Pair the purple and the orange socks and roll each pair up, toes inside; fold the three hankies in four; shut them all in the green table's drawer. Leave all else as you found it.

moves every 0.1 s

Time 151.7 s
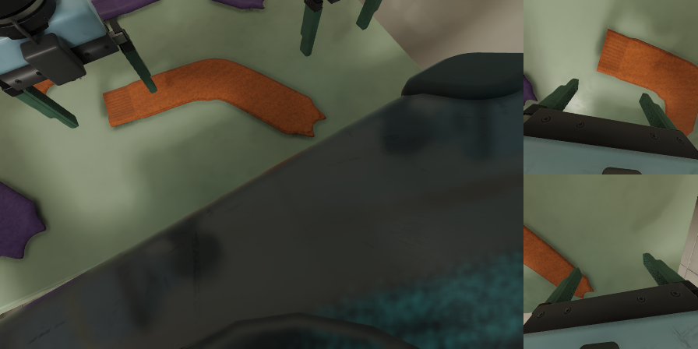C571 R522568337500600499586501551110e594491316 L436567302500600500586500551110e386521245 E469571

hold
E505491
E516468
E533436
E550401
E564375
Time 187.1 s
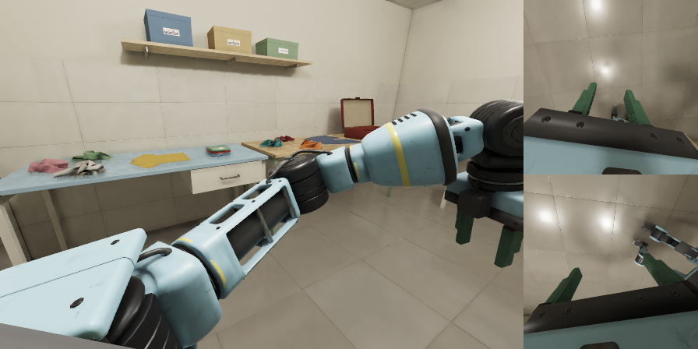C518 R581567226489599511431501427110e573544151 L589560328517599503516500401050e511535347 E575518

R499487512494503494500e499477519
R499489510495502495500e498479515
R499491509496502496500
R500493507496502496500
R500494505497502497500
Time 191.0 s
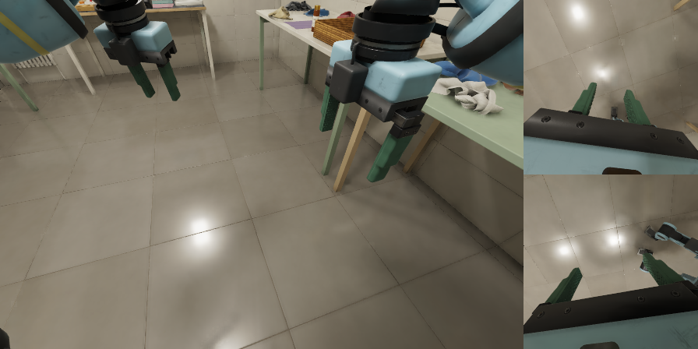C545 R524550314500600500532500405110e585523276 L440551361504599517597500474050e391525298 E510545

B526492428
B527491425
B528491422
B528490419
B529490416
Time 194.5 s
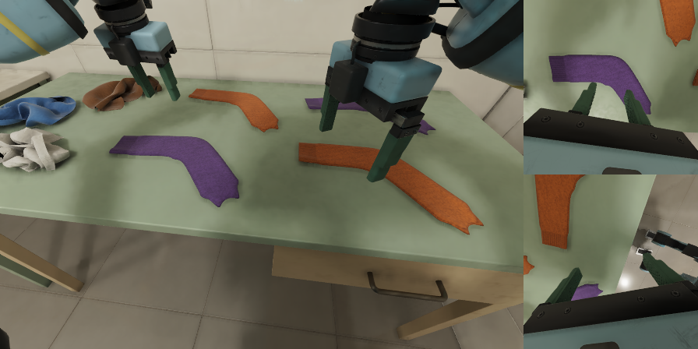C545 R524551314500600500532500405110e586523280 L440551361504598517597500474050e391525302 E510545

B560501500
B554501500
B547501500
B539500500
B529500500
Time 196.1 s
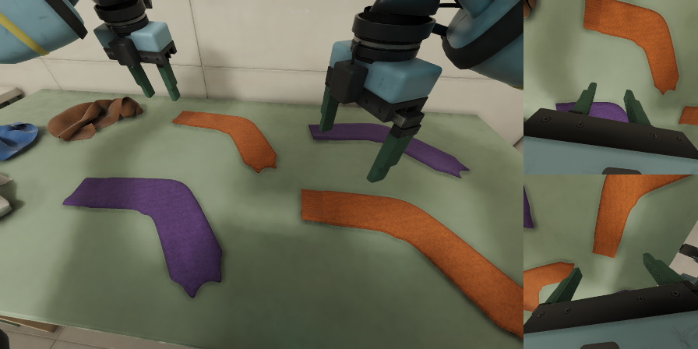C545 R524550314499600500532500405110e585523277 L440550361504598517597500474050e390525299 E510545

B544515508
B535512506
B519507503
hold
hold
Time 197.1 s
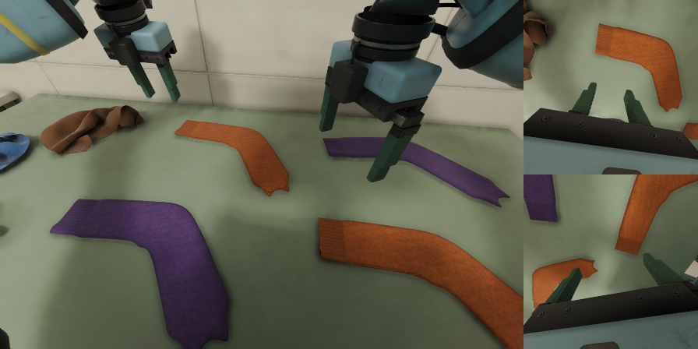C545 R524551314500600500532500405110e585523276 L440551361504599517597500474050e390525298 E510545

hold
R497502502500500500486 L500502503500500500497
R484510512e487490503 L499510515
R470519523500499500477e473485507 L499519528499500500500
R465522529e464492511 L499523534
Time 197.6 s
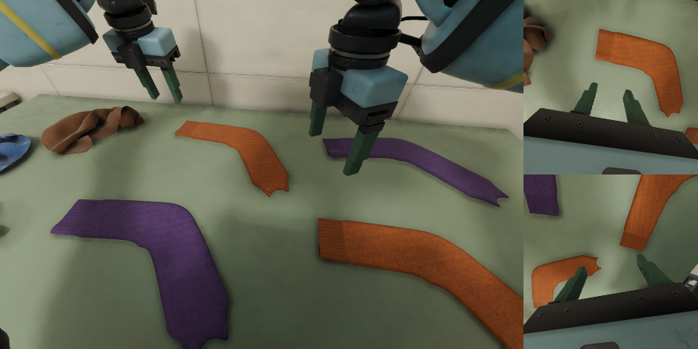C545 R520554317500600500532500405089e579520278 L440553365504599517597500474047e394526300 E510545

R467522528500500500486 L499523533499499500497
R470521524 L499521529
R473521521501499500486 L499522526
R477521519 L500521523500500501500
R481520515500499500486 L500520519499500501496
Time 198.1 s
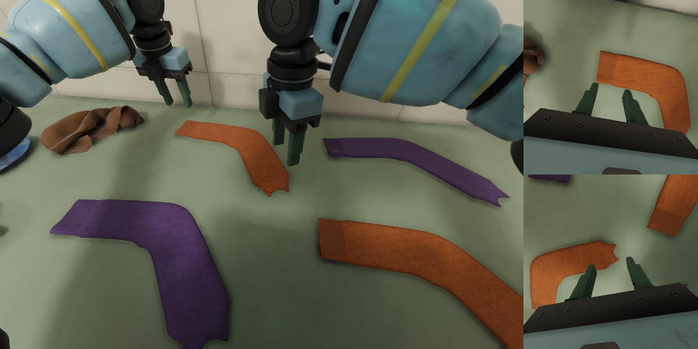C545 R503566331500600500534500406054e561524283 L439566382504599514597500475044e408530305 E510545

R487519511 L500519514
R492519507 L500518510500499500500
R496518503 L500518507
R499518501 L501517505
R500517500e504506500 L501516503
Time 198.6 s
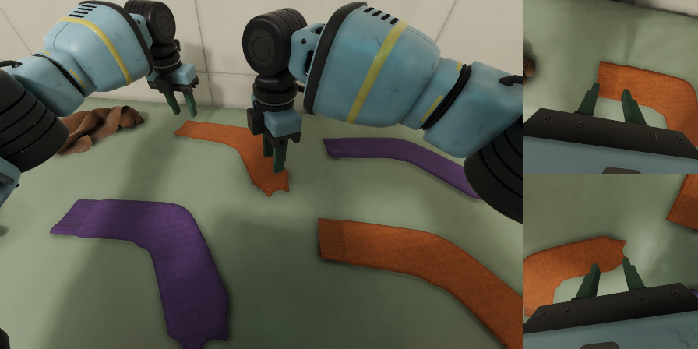C545 R499576334500600499534499406040e556529285 L439576387503599513597500476040e415534307 E510545

R500516500 L501516502
R500515500 L500516502
R500514500 L500514502
R500508500 L501509500
R500503500
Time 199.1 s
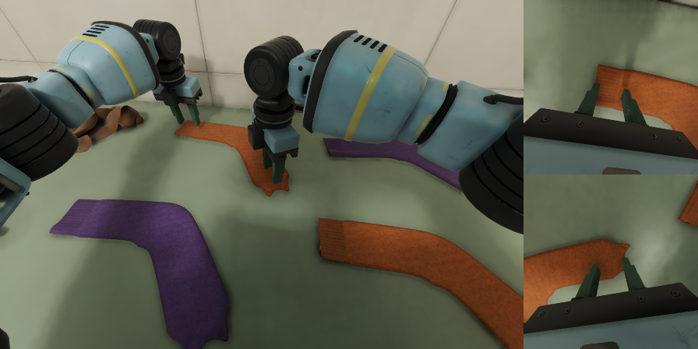C545 R499583334500600500534499406040e557532285 L439584388503599514597500476040e415538307 E510545

hold
hold
hold
R500501500 L500501501
R500503500 L500502501
R500504500 L500504500
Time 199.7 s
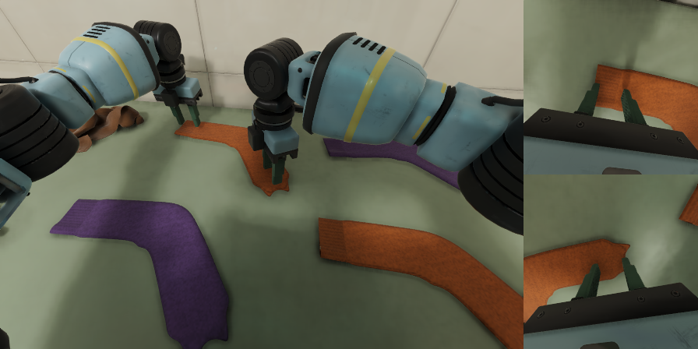C545 R499584334500600500534499406040e557533285 L440584388503599514597500476040e415538307 E510545

R500503500 L500504500
R500503500 L500504501
R500503500 L501503501
R500504500 L501503500
R500503500 L500504500
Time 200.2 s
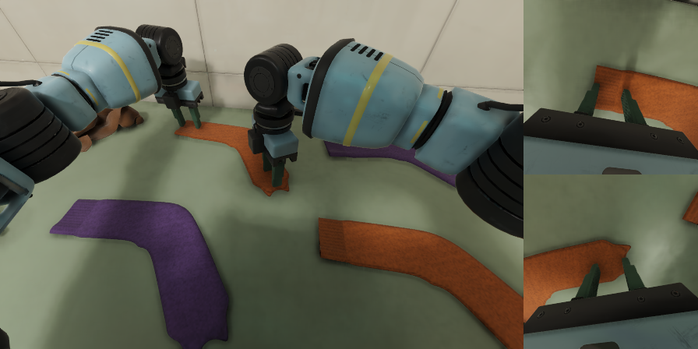C545 R499586334500600499534499406040e557534285 L440586388503599514597500476040e415539307 E510545

R500503500 L499504501
R500503501 L500504501
R500504501 L501503500
R500503500 L500504500
R500502500
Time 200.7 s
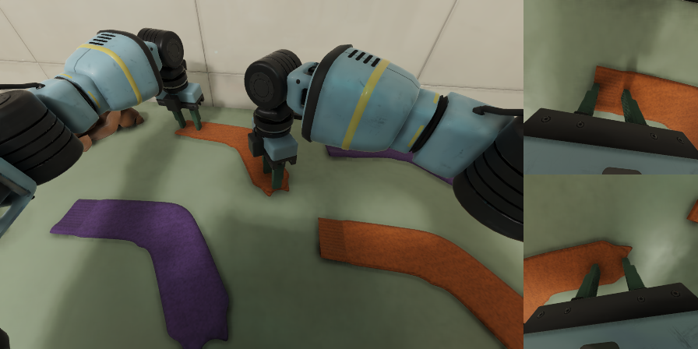C545 R499588335500600500534499406040e557535285 L440587388503599514597500476040e416540307 E510545

hold
hold
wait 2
R500502500
R500503500
R500504500
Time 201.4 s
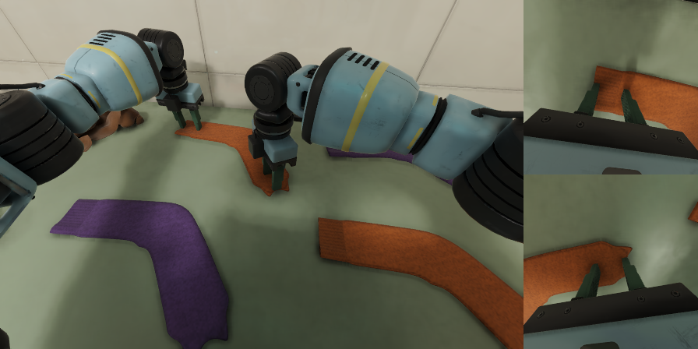C545 R499589334500600500534500406040e557535286 L440587388503599514597500476040e416540307 E510545

R500504501 L500504500
R500504501
hold
R500504500500500500500 L500505501
R500504500500500500494 L500505501499500500494
hold
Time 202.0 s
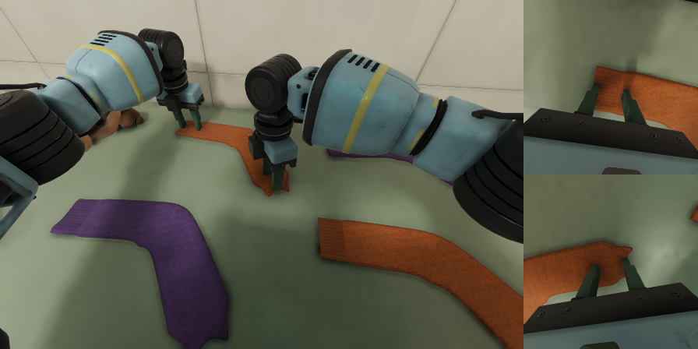C545 R499589335500600501534501406035e558536286 L440587389503599514597500476036e417540308 E510545

L500504500
hold
R500504500499500500494 L499505500500500499494
hold
hold
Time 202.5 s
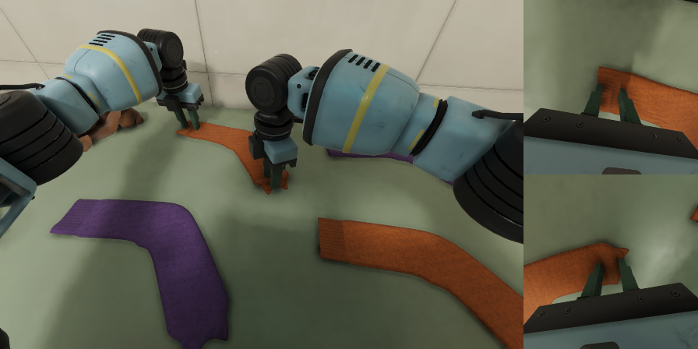C545 R499589335500600500534500406029e558536286 L440587389504599514597500475028e416540308 E510545

hold
R500503500500500500494 L499505501499500500494
hold
R500504500 L500504500
L500504500500500500500
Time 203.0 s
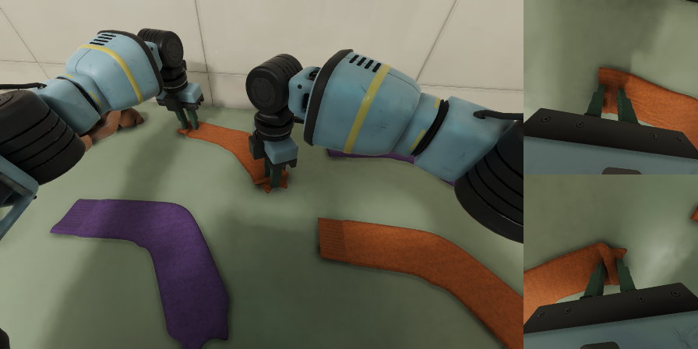C545 R499589335500600501534501406023e558536286 L440587389504599514597500475023e416540308 E510545

R500504500499500499494 L500504500500500500494
L500505501
hold
hold
R500504500499500500494 L499504500500500500494
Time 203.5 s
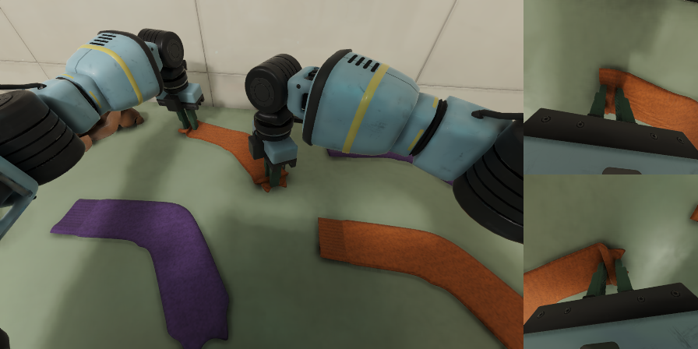C545 R499589335500600501534501406017e558536286 L440587389504599514597500475017e416540308 E510545

hold
hold
L500505501
R501504500500500500496 L500505501499500500497
L500505500499500500504
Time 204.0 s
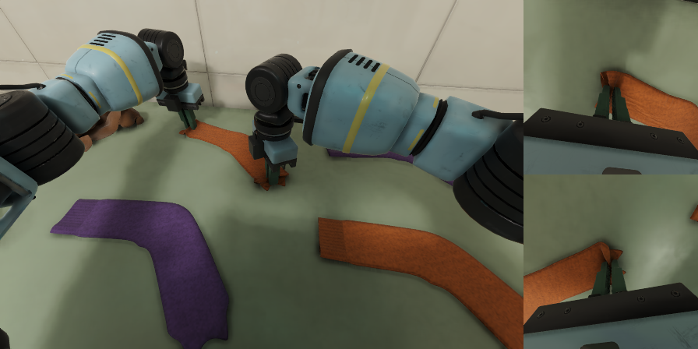C545 R499589335500600500534501406006e558536286 L440587389504599514597500475007e416540308 E510545

L499504500
hold
R500504500499500499495 L499505500500499500490
hold
hold
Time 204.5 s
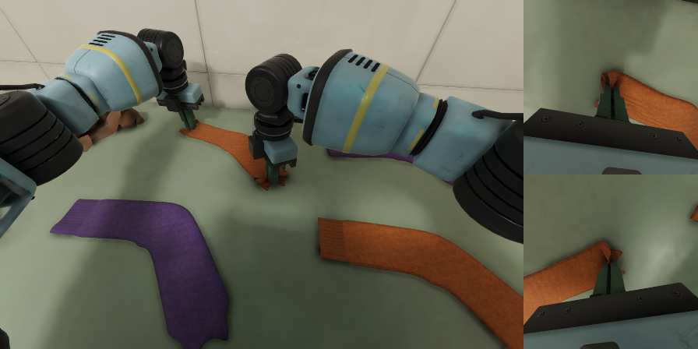C545 R499589335500600500534500406003e558536286 L440587389504599514597500476003e415540308 E510545

hold
hold
hold
hold
hold
R500503500
L499504501
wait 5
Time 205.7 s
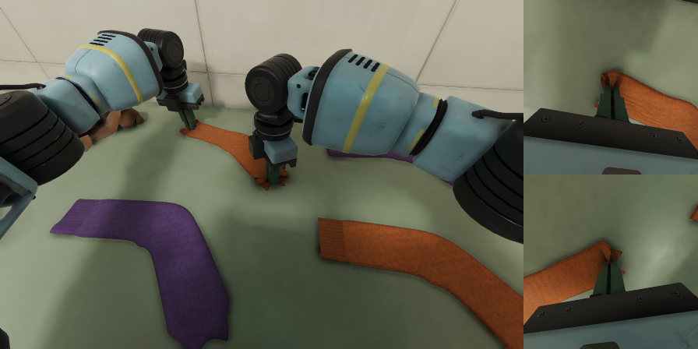C545 R499589335500600500534500406003e558536286 L440587389504599514597500476003e416540308 E510545

R500491500499499500500 L500493498
R500479499499498500500 L501482495
R501471498 L502474493500501500500
R501471498500499500500 L503473491
R502471498500498500500 L504473490
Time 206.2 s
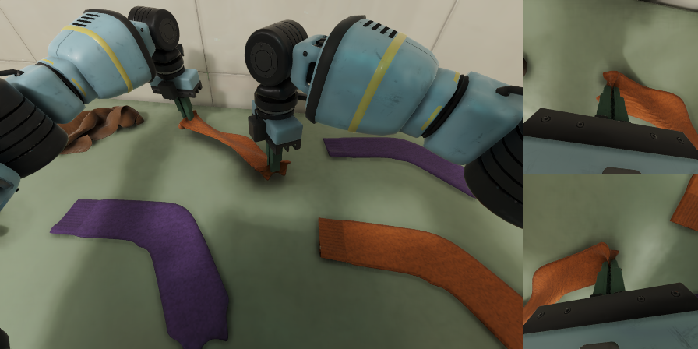C545 R499577334500600500536500407003e558531285 L441577385504599514597500475003e413536307 E510545

R501472497 L504475488499500501500
R502473495500498500500e502482497 L504474487498501501500
R503473492499498500500 L504474485
R505474489499498500500 L504474483498502500500
R506475485500497499500 L505475481497502501500
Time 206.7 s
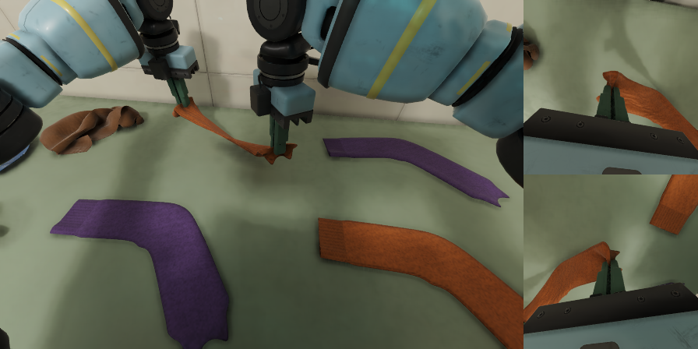C545 R501563330500600499540500408003e559523283 L443563377503599511596500473003e409530305 E510545

R508474482 L506475479497501501500e494487497
R509475478500498500500e516481493 L506474477497501501500e492486496
R510475475499497500500e519478490 L505475475497502500500
R511476472499497500500e519480490 L506475474497502500500
R511476470499498500500e520484490 L506474472498502501500e490481492
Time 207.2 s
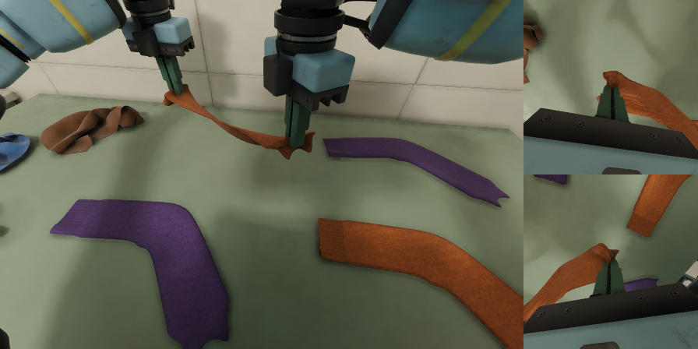C545 R505550319500600500544500410003e568513279 L446550366502600507596500471003e404524303 E510545

R511478471500498500500 L507477472498501501500e490475491
R508486481 L504485482498501500500
hold
hold
hold
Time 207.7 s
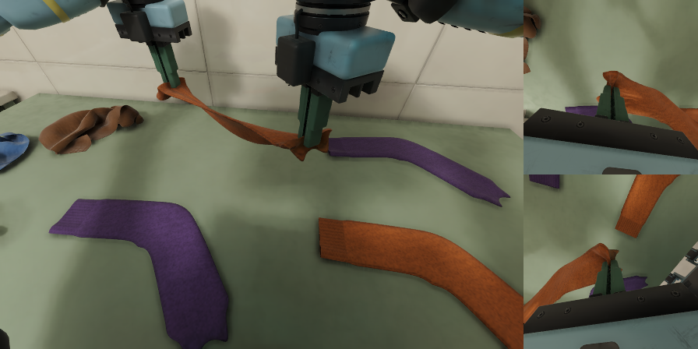C545 R508543310500600500545500411003e574509276 L448544358502600504595500470003e401517300 E510545

hold
hold
hold
hold
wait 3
B499499500
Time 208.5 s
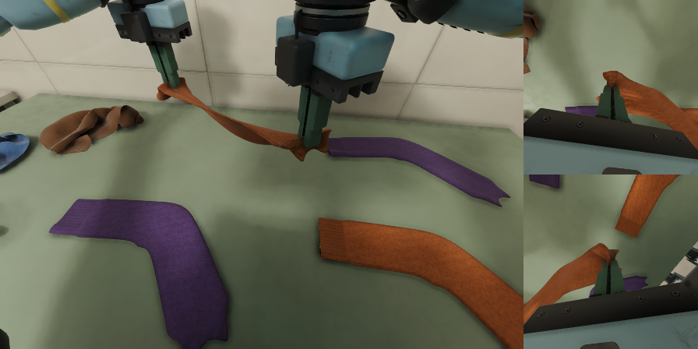C545 R508544310500600500545500411003e574509276 L448544358502600504595500470003e401517301 E510545

B498495500
B497490500
B495484501
B493479501
B491475501
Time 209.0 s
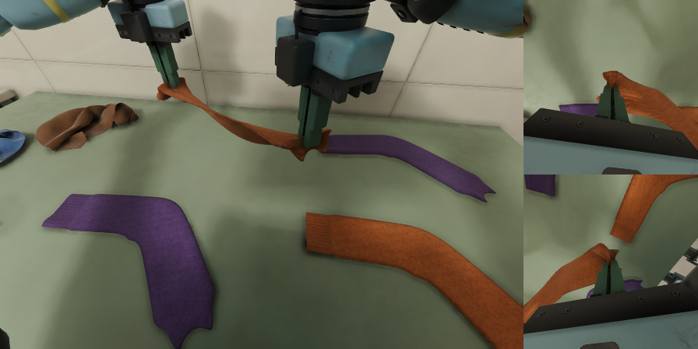C545 R508544310500600500545500411003e572509277 L448544358502600504595500470003e400517301 E510545

B489471501
B488467501
B488465501
B488464501
B488464501
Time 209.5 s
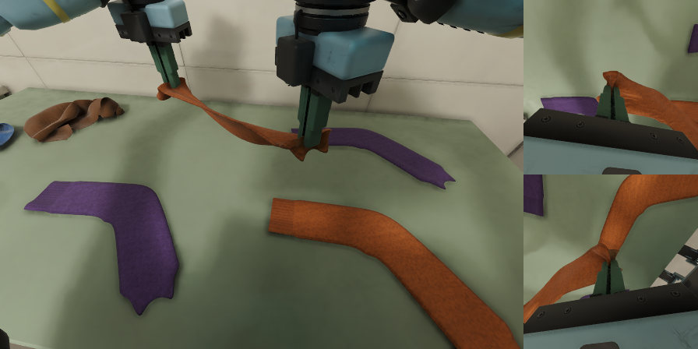C545 R508544310500600500545500411003e572509277 L448544358502600504595500470003e400517302 E510545

B487464501
B488465501
B489467501
B490470501
B491474501
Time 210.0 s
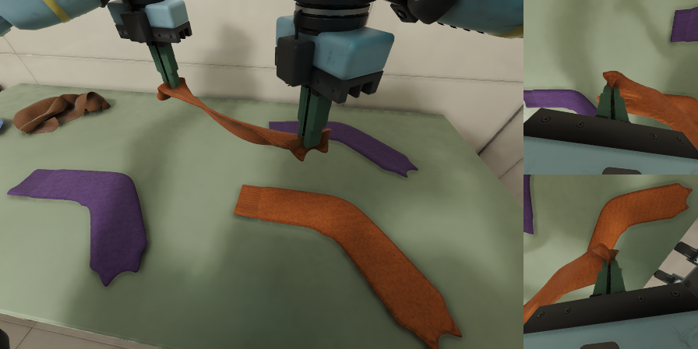C545 R508544310500600500545500411003e573509276 L448544358501600505595500470003e401517301 E510545

B492479501
B494483501
B496488500
hold
hold
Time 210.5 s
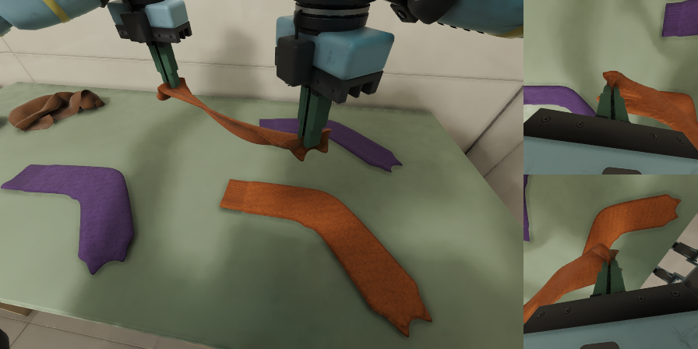C545 R508544310500600500545500411003e573509276 L448543358501600505595500470003e401517301 E510545

hold
hold
hold
hold
hold
hold
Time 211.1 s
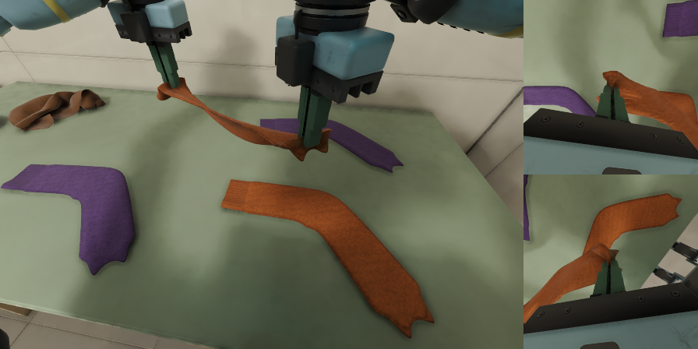C545 R508544310500600500545500411003e574509276 L448544358502600504595500470003e401517301 E510545

hold
R500501500 L500501500
Re501498500 Le499498500
hold
Re502494499 Le498494499
Re502493499 L500502500e498493499
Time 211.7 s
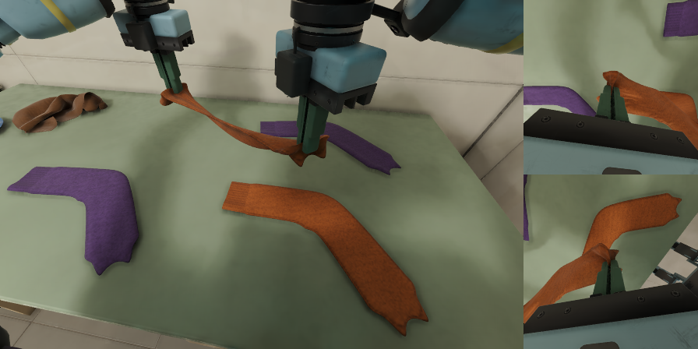C545 R508547311500600500545500411003e574512277 L448548359502600505595500470003e401520301 E510545

Re502491499 Le497491498
Re502493500 Le497492498
R500501501e502491499 Le497490498
Re502491499 Le497490498
Re502491499 L500501500e497491498
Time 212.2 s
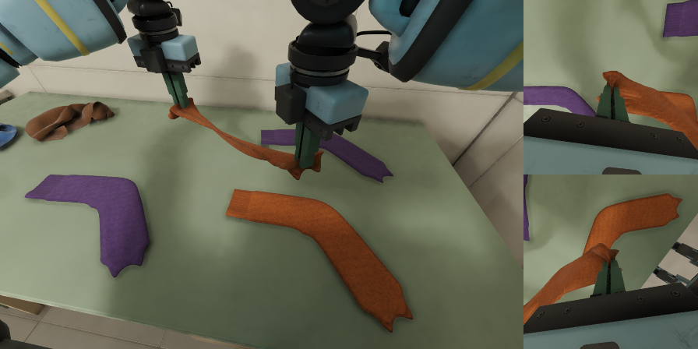C545 R509556314500600500545500411003e576516279 L448556361502600504595500470003e400523303 E510545

Re502490499 Le498491498
R500500500e502491499 Le498491499
Re501490499 Le498489499
Re501490499 Le498489498
Re501491499 Le498490499
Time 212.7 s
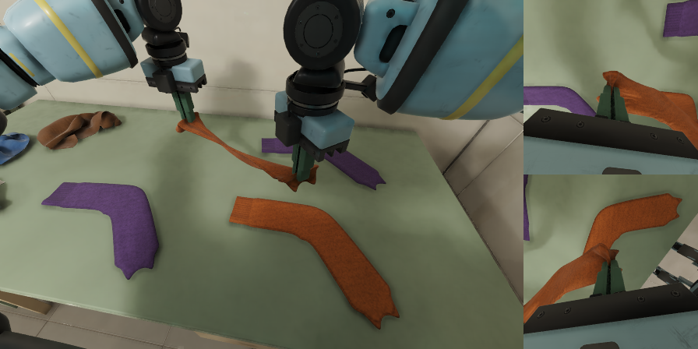C545 R509567317500600500545500411003e577521282 L449568364501600504595500470003e400529305 E510545

Re501490499 Le499490498
Re501488498 L500500500e500487497
R500499500e500488498 L500500500e499488497
Re500491498 L500500500e500491498
Le500494499
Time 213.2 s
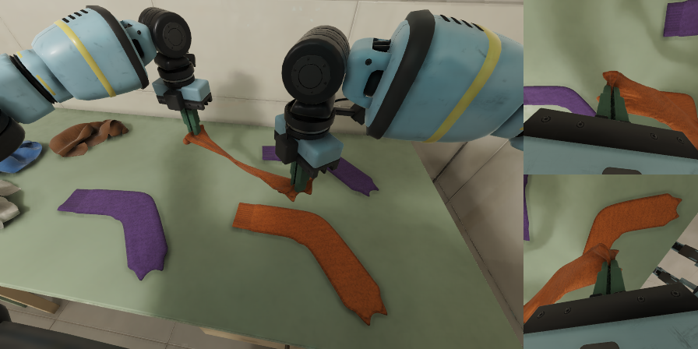C545 R510577320500600500545500411003e577526284 L449578367501600504595500470003e400533307 E510545

R500499501e500495499 L500498500e500494499
R500500500e501496500 Le500496499
hold
L500501500
hold
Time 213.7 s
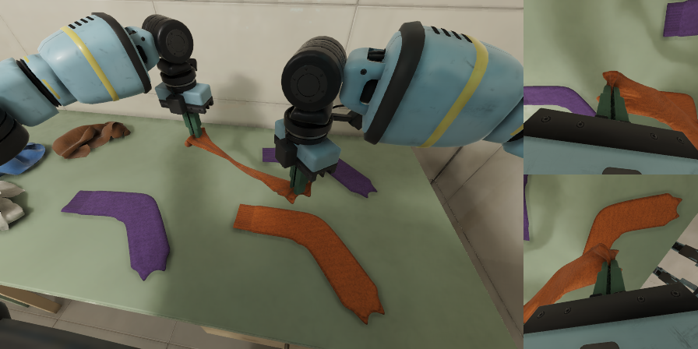C545 R510580320500600500545500411003e578527284 L450580368501600504595500470003e400534307 E510545

hold
hold
hold
E487510
E462527
E438545
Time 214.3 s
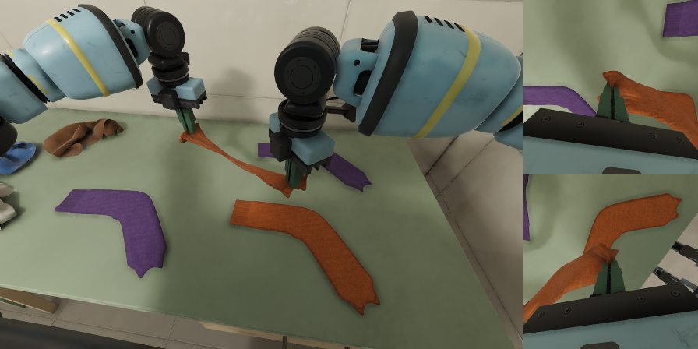C547 R505579322500600500549500413003e575526289 L443579366501600505597500474003e396533303 E507547

E430550
E445540
hold
hold
hold
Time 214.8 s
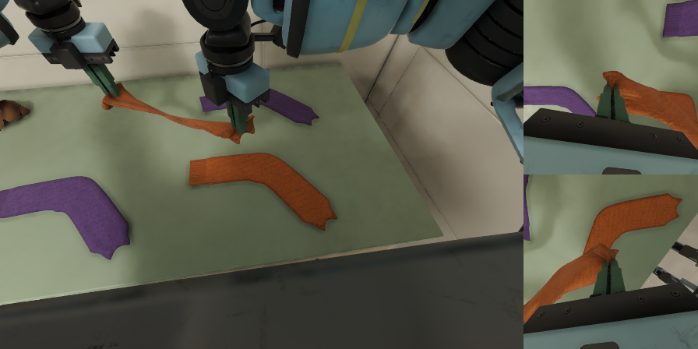C558 R481576325500600500570500429003e557523311 L409576351500600505600500501003e381530278 E492558

hold
hold
hold
R520500501 L523500501500499500500
R540501501500501500500 L545501501499498500500
R548502501 L555501501
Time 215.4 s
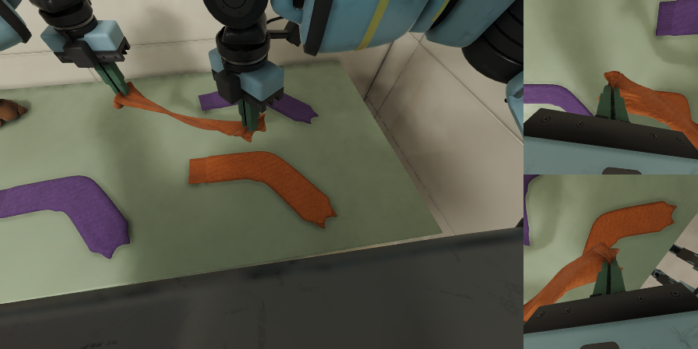C558 R489576325500600500570500429003e565523311 L418576352500600504600500503003e385530281 E492558

R545503500 L551502500499498500500
R539504499499501500500e538501492 L545503499e523498513
R536504498 L542504499499498499500
R534505498500501499500 L539504499499498500500
R532505498 L537506498499497500500
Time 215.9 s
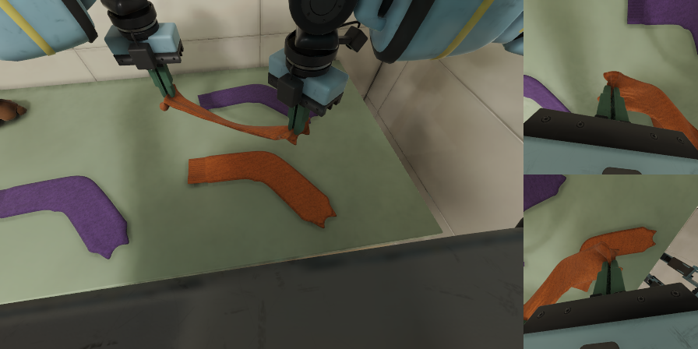C558 R509577324499600500569500428003e585525307 L440577351500600503600500506003e398530288 E492558

R529507497500501500500 L533507497
R525507496 L529506496500498499500
R521508496500501500500 L525507495499498499500
R519508495500501499500 L522508495499498500500e514501505
R516509494499501499500 L518509494499498500500e509501503
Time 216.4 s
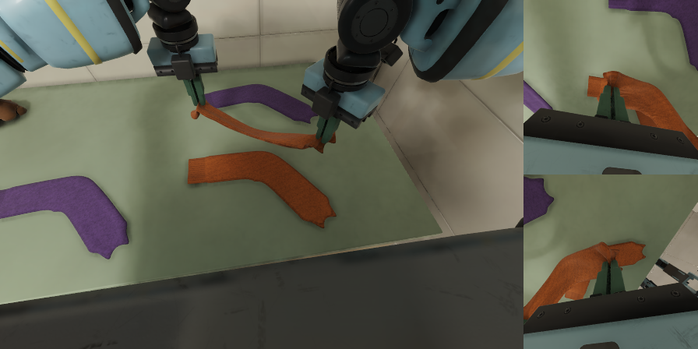C558 R523582322500600500568500426003e597528302 L458582349500600501599500510003e407532291 E492558

R513509493499501500500 L515508493499498500500
R510510492500501500500 L511510492499498500500
R506509492e508500495 L507508492500498500500
R503513491500501500500 L502512490
R499515491 L499514490
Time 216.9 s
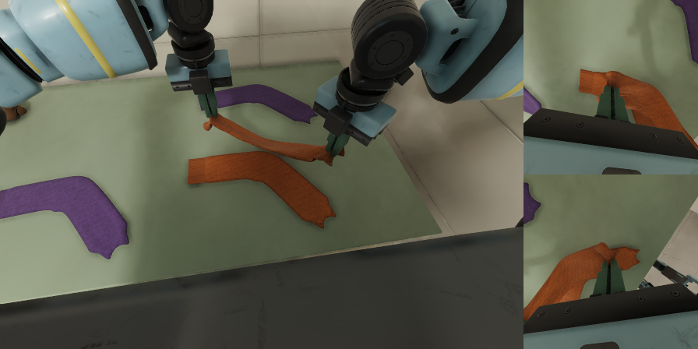C558 R528587318500600500566500425003e602530299 L463587345500600501599500514003e407534292 E492558

R497519490 L496520490499499500500
R494520490 L495520490
R494521489 L494521489
R494520489 L494521488
R494520489 L494520488
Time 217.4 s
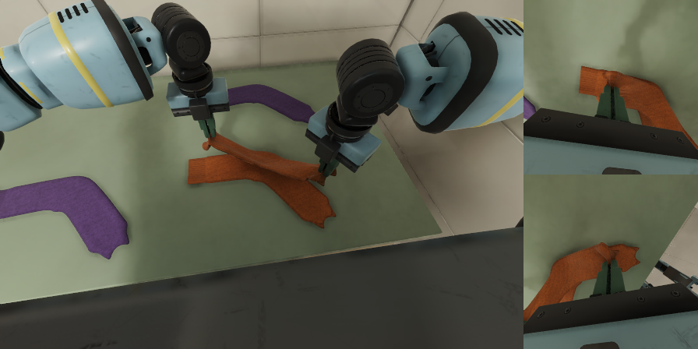C558 R526597313500600500566500425003e601536300 L461596340500600500599500515003e401540290 E492558

R494519488 L495519488
R494518487 L494518487
R495518487 L495518487e489506495
R496517488e495506503 L495517489e492505496
R496515491 L496515490
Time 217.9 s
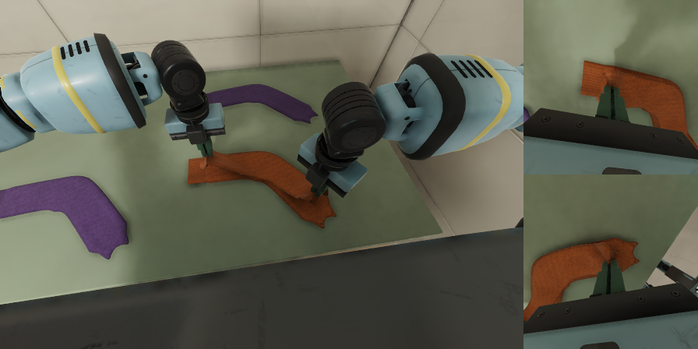C558 R523607306500600500566500425003e599541302 L458606333500600500599500515003e396544287 E492558

R496514492 L497514492
R497514493 L497514493
R498511495 L498511495
R498510496 L498510495
R499510496 L499510496
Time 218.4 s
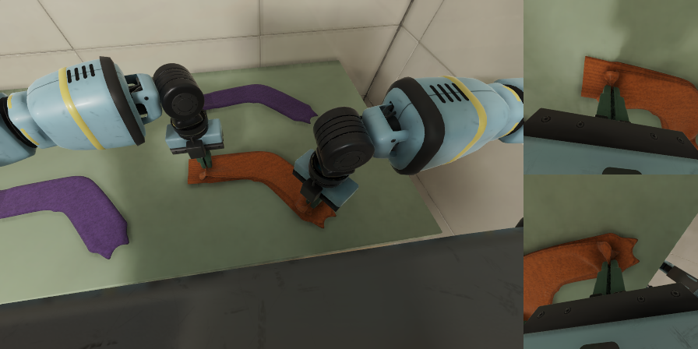C558 R521615302500600500566500425003e597544303 L456614329500600500599500515003e394548286 E492558

R499509498 L499509498
R499505499 L499505499
hold
R500500500
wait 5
R499503498 L499504500
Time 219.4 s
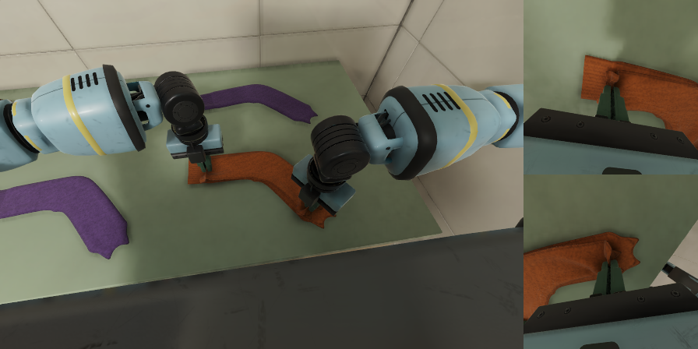C558 R521617301500600500566500425003e596546303 L456616328500600500599500515003e393549285 E492558

R498506496500500500510 L497507500500500500510
R499506494500500500508 L496506500500500500508
R501502495500500500513 L495502500500500500514
R503500496 L494500499
R504500496500500500514 L493500499500500500514
